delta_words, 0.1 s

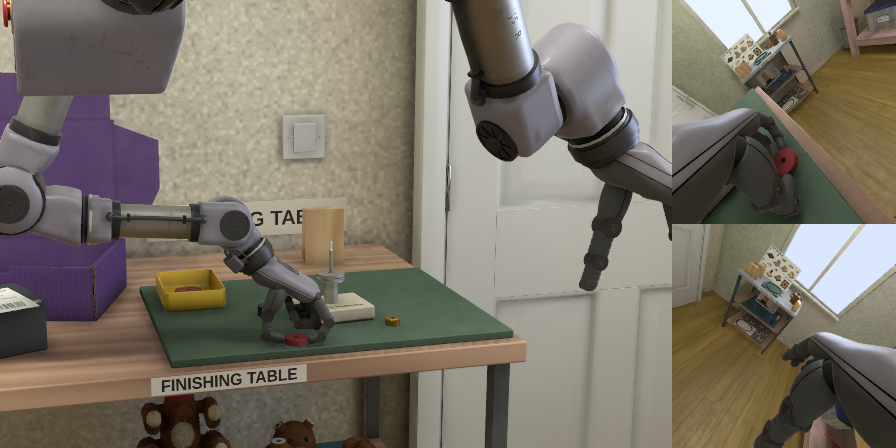R 299 253 997, 0 100 0, 96 0 28, 96, tips 15 -12 123, 26 105 124, 5 106 125, -16 106 122, -40 102 103. L -59 512 1576, 1 100 0, -99 1 -10, 20, tips 15 -22 108, 23 -70 110, 5 -44 74, -11 -40 66, -27 -38 60. Base. Camera 524, 0 20 98, 100 0 0

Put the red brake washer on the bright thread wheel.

R right 0 L right 0 close 3t500499500i499503500m500500500r500500500l500500500 B500500500
